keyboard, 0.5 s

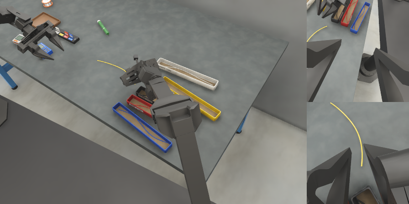R -151 778 713, -41 67 62, 83 -1 56, 20. L -408 632 691, 70 56 -44, -53 -1 -85, 50. Camera 850, -7 81 58, 100 9 0

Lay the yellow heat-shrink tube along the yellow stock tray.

R> a16 f24 w26 k8 e1 l3
